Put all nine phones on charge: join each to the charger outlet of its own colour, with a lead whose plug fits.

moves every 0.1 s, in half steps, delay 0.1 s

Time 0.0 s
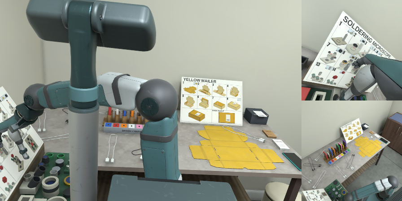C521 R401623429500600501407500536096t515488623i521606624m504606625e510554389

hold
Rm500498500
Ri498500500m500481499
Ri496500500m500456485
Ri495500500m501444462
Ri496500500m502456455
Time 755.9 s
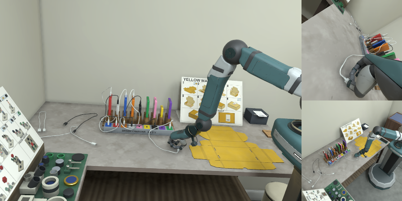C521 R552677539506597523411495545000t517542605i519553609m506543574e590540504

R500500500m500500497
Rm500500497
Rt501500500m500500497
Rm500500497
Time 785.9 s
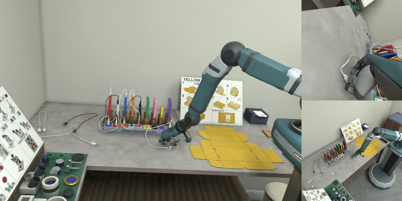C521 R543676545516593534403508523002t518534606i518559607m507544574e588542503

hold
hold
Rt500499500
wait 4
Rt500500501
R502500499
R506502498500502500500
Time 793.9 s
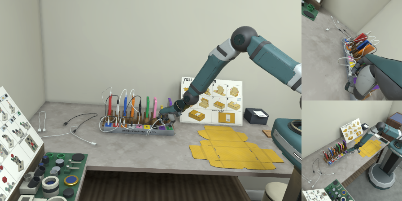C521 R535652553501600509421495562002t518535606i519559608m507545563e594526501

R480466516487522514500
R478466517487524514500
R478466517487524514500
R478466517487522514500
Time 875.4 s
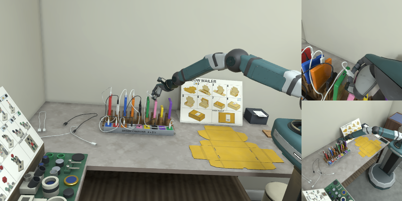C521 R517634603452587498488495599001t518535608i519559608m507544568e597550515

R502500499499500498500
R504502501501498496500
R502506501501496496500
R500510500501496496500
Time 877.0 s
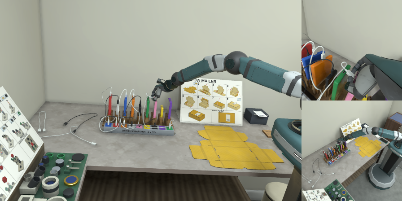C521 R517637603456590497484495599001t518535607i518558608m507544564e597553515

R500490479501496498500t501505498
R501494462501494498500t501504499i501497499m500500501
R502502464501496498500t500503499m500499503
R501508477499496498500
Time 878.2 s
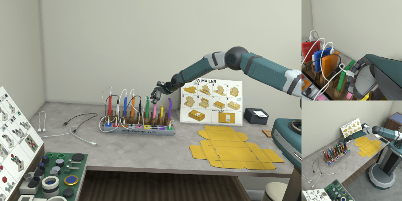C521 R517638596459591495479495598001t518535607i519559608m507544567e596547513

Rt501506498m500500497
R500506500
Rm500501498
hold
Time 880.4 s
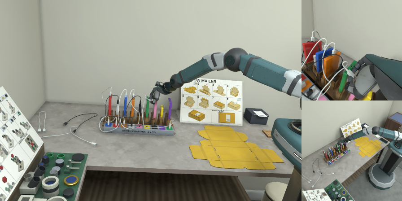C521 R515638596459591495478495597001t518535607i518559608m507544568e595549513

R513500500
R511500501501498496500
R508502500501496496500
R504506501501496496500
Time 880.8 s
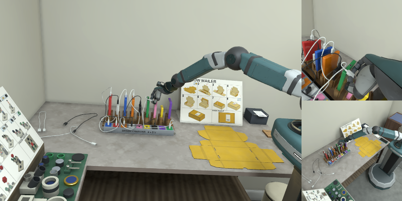C521 R517638596461592495477495597001t519535607i518559608m507544568e596547513

R502508501501496496500
R498506501
R493506498
R491506498i501496498
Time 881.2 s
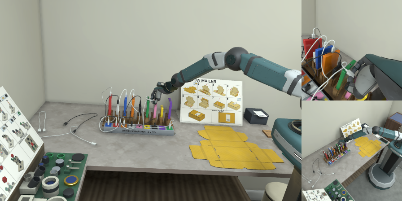C521 R517639596463593495475495597001t519535607i518559608m506544567e596548513

R489506499499502502500t500504498
Rt500505498i501495497m500500499
R495506497m500501498
hold
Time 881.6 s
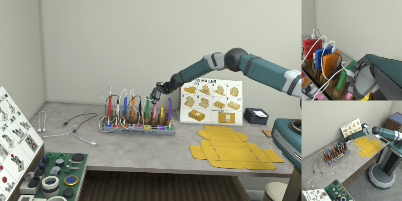C521 R516639596462592495475495597001t518535607i518559608m507544567e596549513

Ri501495498
Rm500500499
R497502497
R495502497
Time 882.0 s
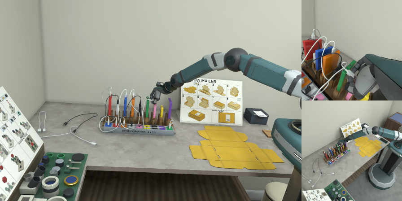C521 R516639596462592495475495597001t518535607i519559608m506545565e596549513

R493500496i500496498
R493500496t500504498
R493500498t500503499i500497499m500500501
Rm500500502
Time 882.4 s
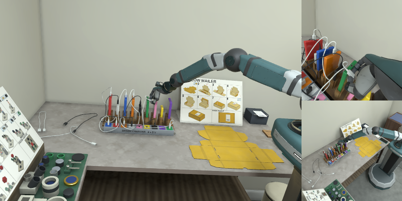C521 R515639596462592495475495597001t518535607i518559608m506544565e595549513

hold
Rm500500502
R498500501500500500500
hold
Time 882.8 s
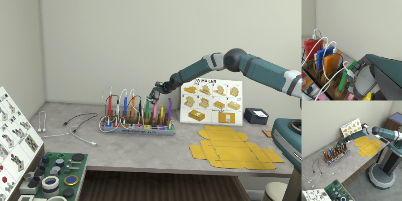C521 R515639596461592495475495597001t518535607i518559608m506544567e595549513

Rt500504498
Ri501496498
Rm500500499
Rt501505498
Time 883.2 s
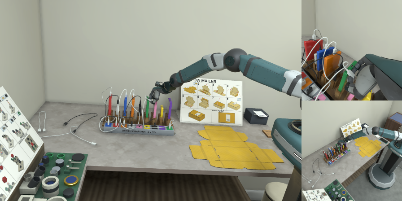C521 R515639596461592495475495597001t518535607i518559608m506544567e595549513

hold
hold
hold
hold
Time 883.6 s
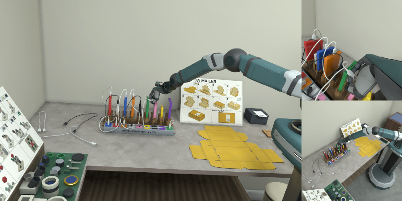C521 R515639596461592495475495597001t518535607i518558608m507544567e595549513

hold
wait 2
R502494499499504504500
R508486498498508509500t501507497i501494498m500500498
R512478499496514514500m500500497
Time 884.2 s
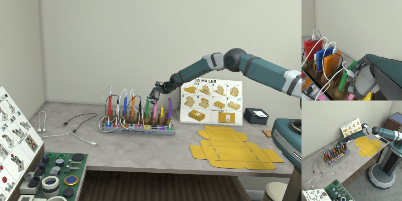C521 R515638596460592495477495597001t518535607i518559608m507544566e595549513

R516476499495518520500t500506497
R515486500497518520500t500504498i500496498
R510502499497514518500i500497498m500500501
R504516501499508511500m500500503
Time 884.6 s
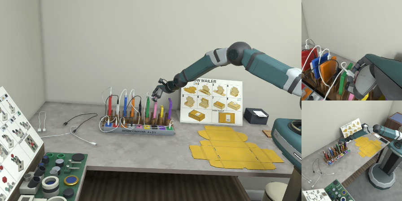C521 R518634595448585498489495599001t518535607i518558608m507544564e597542512

R502520501
R500514500
hold
hold
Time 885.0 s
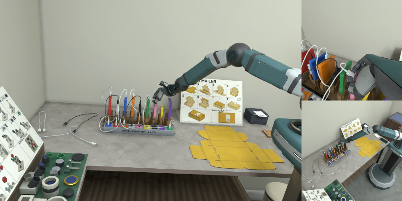C521 R518637596444583500493495600001t518535607i518559608m507544566e597544513

hold
hold
Ri501495498
Rt501505498m500500499
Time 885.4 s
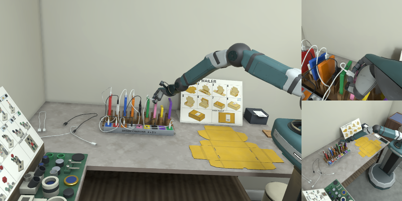C521 R518637596444583500493495600001t518535607i518559608m507544567e597544513

R501490498499500498500
R502482491499498496500m500500498
R502484470500494494500
R505494453502490491500t500505498
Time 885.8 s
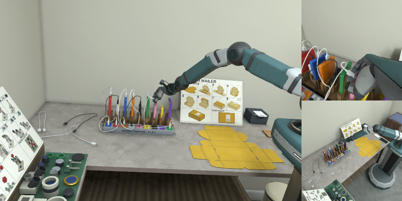C521 R518635595445584499492496600001t518535607i518559608m507544565e597542512

R519502457502490491500
R532508468502494491500
R542512486500498494500
R546516501501502496500
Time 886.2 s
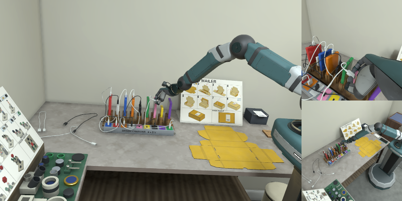C521 R522635586451587497486495599001t518535607i518559608m507544565e598534509

R532518518501504498500
R516520527499504498500
R504520528
R500514523
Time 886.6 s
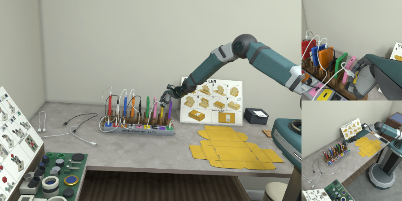C521 R529639589452588498488495599001t518535607i518559608m507544565e600535511

hold
R501500504500500500500
hold
hold
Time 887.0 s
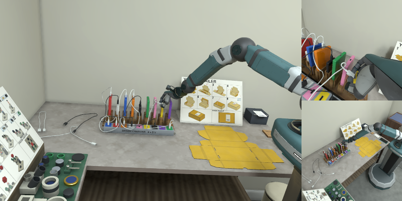C521 R529641592453588498488495599001t518535607i518559608m507544565e600538513

R499506504501502502500
R496510507499504504500t501504499
R491506505
R490502501500500500500i501496498m500500501
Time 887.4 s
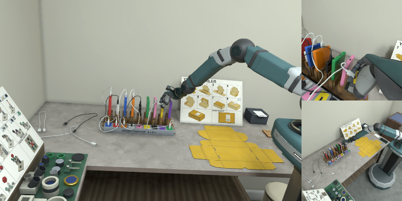C521 R529642593452588499490496599001t518535607i518559608m507544565e600540513

R491500498m500500502
R494498500
R494496500500500500500t500504498m500500502
R494494500
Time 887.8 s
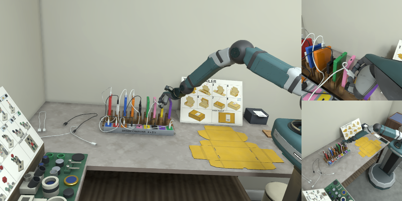C521 R527642593451587498489496599001t518535608i519558608m507544566e599541513

R494494500502498499500i500497499
R494496500t501504498
R494498500
R494498500m500500501
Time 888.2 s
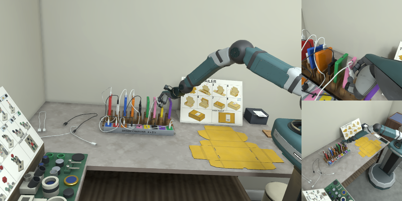C521 R526641593451587498488495599001t518535607i518559608m507544567e599541513

hold
R496500499500500500500
hold
Ri501496498m500500499
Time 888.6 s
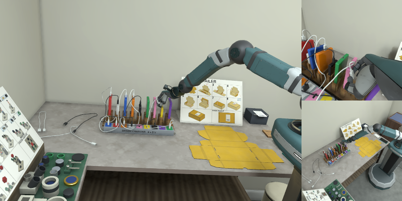C521 R525641593451587498488495599001t518535607i518559608m507544568e599541513

Rt501505498m500500498
Rt500506497i501495498m500500497
hold
Rm500501497
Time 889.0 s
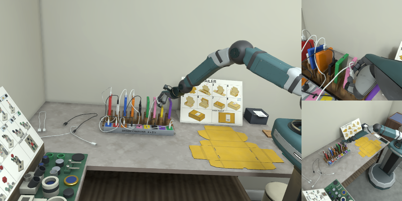C521 R525641593451587498488496599001t518535607i518558608m507544566e599541513

hold
hold
hold
hold
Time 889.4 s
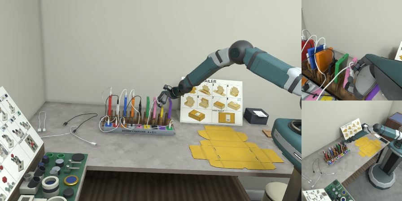C521 R525641593451587498488496599001t518535607i518558608m507545563e599541513

hold
hold
hold
hold
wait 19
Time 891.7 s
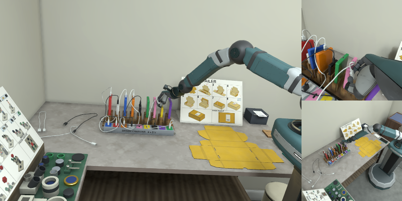C521 R525641593451587498488496599001t518535607i518558608m507545563e599541513

hold
hold
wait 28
Rt502506497m500500499
hold
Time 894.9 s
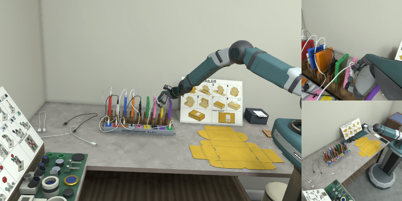C521 R525641593451587498488496599001t518535607i518558608m507545563e599541513

hold
hold
hold
R498498501
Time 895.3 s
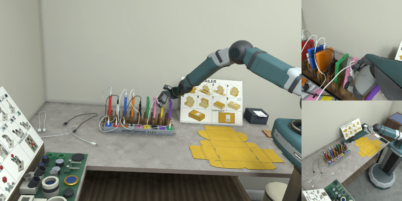C521 R525641593451587498488496599001t519535607i518558608m507545562e599541513

R502496499t500507497
R504490501
R504476507500502500500
R502466514t500505498
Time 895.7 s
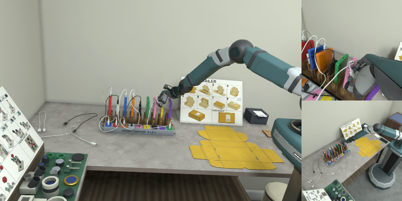C521 R526640593451587498488495599001t519536607i518559608m507545562e599540513

R491474511500500500500t500504498i500496498m500500501
R479490506500498500500t500503499i500497499m500499503
R475500501m500499504
R477500499500498500500
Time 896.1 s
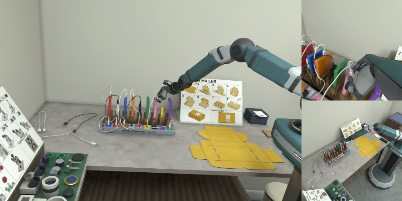C521 R524635595451587498488495599001t518536607i518559608m507545563e599539512

R481500499500498500500m500500502
R484502501500498500500
R488504501
R492508502
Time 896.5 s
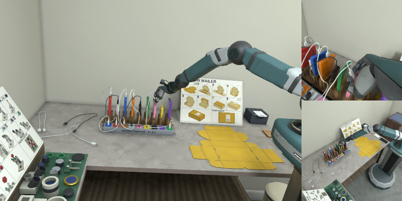C521 R520635595451587497487496599001t518535607i518559609m507544567e598542512

R496512501500498500500
R496512501501498498500
hold
hold
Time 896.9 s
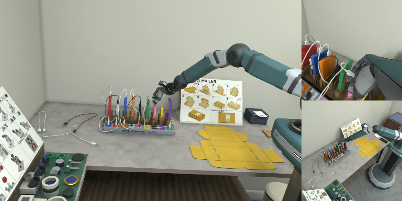C521 R518637595452588497486495599001t518535607i518559609m507544567e597544513

hold
R500504500501496496500
R500506500500494494500
R500506500501496496500
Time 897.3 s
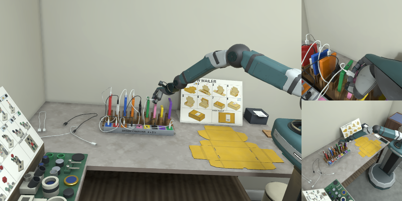C521 R518638595453588497484495599001t518535607i518559609m507544567e597545513

hold
Ri501496498m500500501
Rt500504498i501495497
Rt500505498m500500499
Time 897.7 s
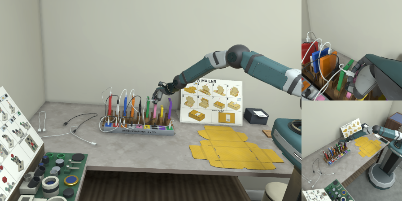C521 R518638596455589497482495598001t518535607i518559609m507544567e597545513

Rm500500498
Rt500506497i501494497m500500497
R496500499
R491500498499500502500m500501498
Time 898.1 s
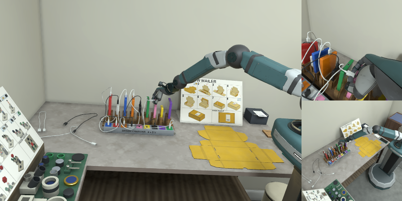C521 R518638596455589496483495598001t518535607i518559608m507544565e597545513

R489502499t500505498i501495498
R489500499499502502500t500504499i501496498
R491500498m500500501
R491500498501500502500
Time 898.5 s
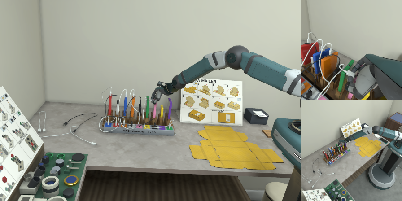C521 R517638595454589496483496598001t518536607i518559608m507545564e596547513

R489500499501500502500
R491500498499502502500t501505498i501495498
hold
Ri501494498m500500499
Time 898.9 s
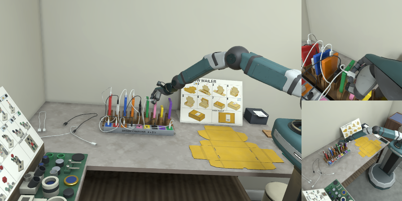C521 R516638595453588496484496599001t517535607i518559608m507545565e596547513

hold
Rm500500498
hold
R494500500
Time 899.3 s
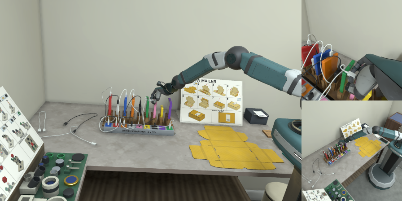C521 R516638595452588496485496599001t517535607i519558608m507545564e596547512

R492500500t502505498i500496498m500500501
R491500498501500502500
R491498498
R489498499501500502500m500499501
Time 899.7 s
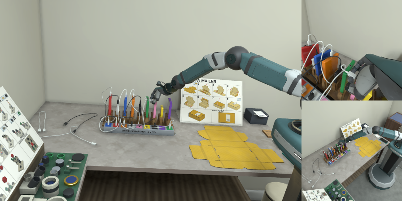C521 R515638595452588496485496599001t517535607i518558608m507545564e596547512

R489498499501500502500t502505498m500499501
hold
hold
hold
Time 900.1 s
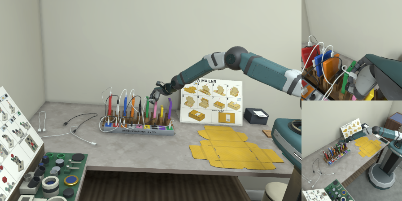C521 R514638595451587496485496599001t517535607i518558608m507544565e595547512

hold
hold
R498500501501498498500m500500501
R501502502501496496500t502506498i501495498m500501500
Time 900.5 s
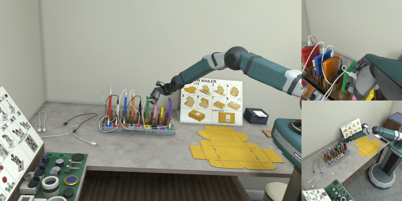C521 R514638595451587496485496599001t518535607i518558608m507544565e595547512

R501506502500496494500m500501499
R500508500501496496500
R498506501501496498500m500500498
R500502500500500500500
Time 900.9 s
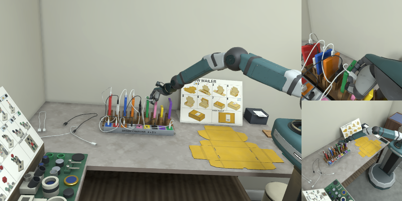C521 R515639595454589496483496598001t519535607i518558608m507545564e595548512

R502494499499508511500
R504486501496516522500
R506486500497518524500t500505498i500496498
R506488500498516521500t500504499i500497499m500500502
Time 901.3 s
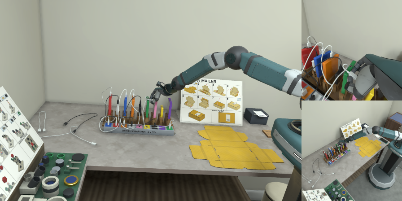C521 R515637595447585498489495599001t519535607i518558608m507545563e596546512

R508492500t500504498m500499503
R509494502500502500500m500499504
R509492502500498494500
R509490502500496492500
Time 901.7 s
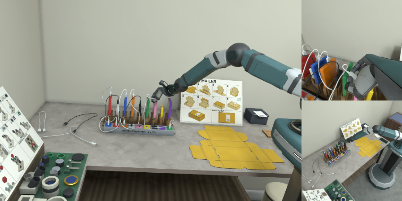C521 R516635595440580501496496600001t518535607i518559608m507544566e597543512

R511490501500496492500
R511492501
hold
R502498499
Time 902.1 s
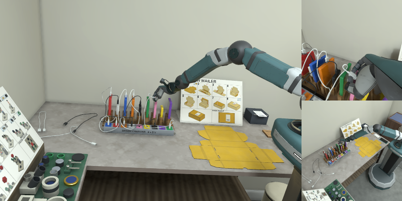C521 R519633595444583500494496600001t518535607i518559609m507544567e598541512

hold
hold
hold
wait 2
R519502501501498496500
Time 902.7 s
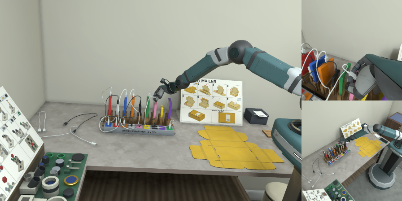C521 R519633595444583500494496600001t518535607i518559609m507544567e598541512

R538504501502498491500
R536508502500500494500
R525512501500500494500
R513518500500498494500
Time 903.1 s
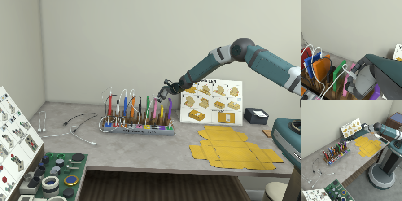C521 R525635596447585500493496600001t518535607i518559609m507544567e600538513

R504522501501498496500
R498520501501498498500
R496516501
R496512499
